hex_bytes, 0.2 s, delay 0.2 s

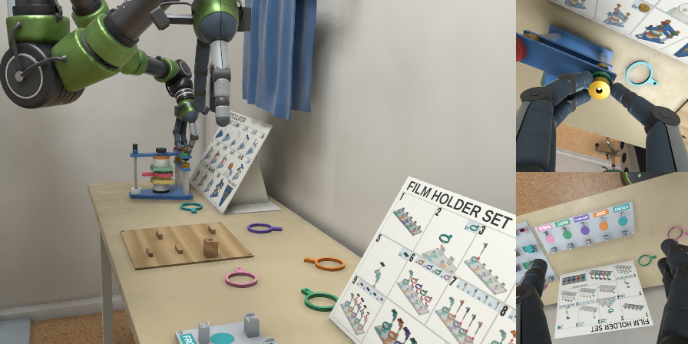R -57 79 755, -1 100 0, -22 -1 98, 126, tips 0 -75 146, 12 74 147, -12 74 147. L -220 313 1758, -2 100 3, 61 4 -79, 20, tips 0 18 146, 12 -19 147, -12 -20 147. Base. Camera 481, 1 22 98, 100 -3 0

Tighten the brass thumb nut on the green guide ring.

800800800800800800000800800800800800800800800800800800800800800800FE88007137828008C67B28008C47B2800800800
